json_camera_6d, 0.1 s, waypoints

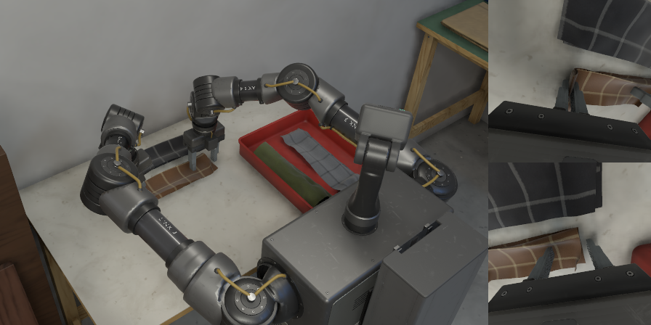R -118 -4 1733, -7 74 67, 79 -37 48, 62. L -281 77 1636, 14 62 77, 78 -55 29, 6. Base. Camera 1212, 3 -72 -69
{"right": {"position": [-0.118, -0.004, 1.733], "rotation": [-0.605, -0.567, 0.559, 0.794, -0.368, 0.485], "gripper": 0.062}, "left": {"position": [-0.281, 0.077, 1.636], "rotation": [-0.605, -0.565, 0.561, 0.783, -0.550, 0.291], "gripper": 0.006}, "base": [0.000, 0.000, 0.000]}

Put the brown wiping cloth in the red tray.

{"right": {"position": [-0.120, -0.001, 1.732], "rotation": [-0.605, -0.564, 0.562, 0.793, -0.357, 0.494], "gripper": 0.055}, "left": {"position": [-0.281, 0.076, 1.636], "rotation": [-0.605, -0.563, 0.563, 0.783, -0.548, 0.294], "gripper": 0.006}, "base": [0.000, 0.000, 0.000]}
